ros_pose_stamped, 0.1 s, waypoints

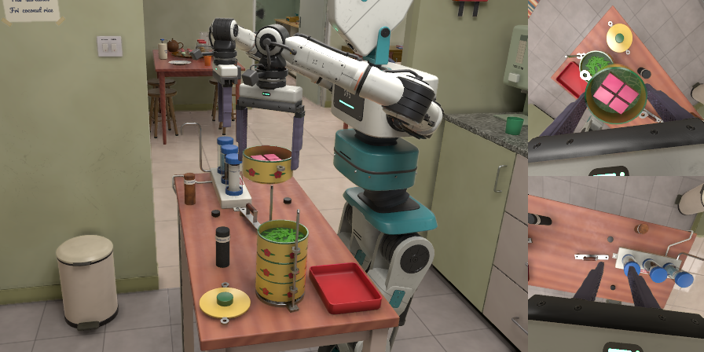R 500 -78 296, 0 0 -100, 0 -100 0, 50. L 486 327 311, 0 -1 -100, 78 -62 1, 115. Base. Camera 800 1360 682, -27 -90 -36, -96 27 3
right_pose: {position: {x: 0.5002, y: -0.0779, z: 0.2957}, orientation: {x: -1.000, y: 0.000, z: 0.000, w: 0.001}}
right_gripper: {position: 0.0503}
left_pose: {position: {x: 0.4855, y: 0.3274, z: 0.3108}, orientation: {x: 0.901, y: 0.434, z: 0.000, w: 0.003}}
left_gripper: {position: 0.1151}
base: {forward: 0.0000, left: 0.0000, turn_left: 0.000}

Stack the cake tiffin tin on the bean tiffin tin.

right_pose: {position: {x: 0.5001, y: -0.0771, z: 0.2961}, orientation: {x: -1.000, y: 0.000, z: 0.000, w: 0.000}}
left_pose: {position: {x: 0.4669, y: 0.3920, z: 0.3110}, orientation: {x: 0.901, y: 0.434, z: 0.001, w: 0.002}}
left_gripper: {position: 0.1090}
